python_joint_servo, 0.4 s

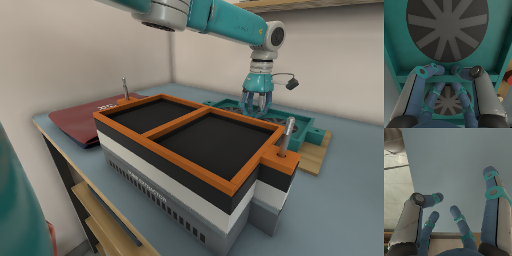R joints 86 44 -59 110 97 -101 121, 398 -115 229, 0 0 -100, 80 -61 0, 20, tips 0 -20 123, 75 0 122, 0 14 124, -32 0 123. L joints 77 35 -79 36 -87 78 -113, 624 309 37, 0 -1 -100, -63 -78 1, 20, tips 0 17 123, 17 0 123, 0 -16 123, -16 0 123. Torso joints 426. Base. Head 47 27. Camera 140 67 248, 61 65 -45, 73 -68 0
right.servo_j([1.505, 0.773, -1.035, 1.917, 1.694, -1.762, 2.115])
right.gripper.move(0.020)
right.move_thumb(0.000, -0.020, 0.123)
right.move_index(0.075, 0.000, 0.122)
right.move_middle(0.000, 0.014, 0.124)
right.move_ring(-0.032, 0.000, 0.123)
left.servo_j([1.349, 0.605, -1.370, 0.633, -1.515, 1.363, -1.976])
left.gripper.move(0.020)
left.move_thumb(0.000, 0.017, 0.123)
left.move_index(0.017, 0.000, 0.123)
left.move_middle(0.000, -0.016, 0.123)
left.move_ring(-0.016, 0.000, 0.123)
torso.move(0.426)
base.move(0.000, 0.000, 0.000)
head.move(0.820, 0.470)

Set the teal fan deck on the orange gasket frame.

right.servo_j([1.505, 0.774, -1.034, 1.920, 1.695, -1.762, 2.117])
right.gripper.move(0.021)
right.move_middle(0.000, 0.014, 0.123)
left.servo_j([1.356, 0.617, -1.370, 0.654, -1.514, 1.370, -1.965])
left.gripper.move(0.002)
left.move_thumb(0.000, -0.003, 0.112)
left.move_index(-0.008, 0.000, 0.107)
left.move_middle(0.000, 0.011, 0.106)
left.move_ring(0.009, 0.000, 0.106)
base.move(0.000, 0.000, 0.001)
head.move(0.817, 0.471)
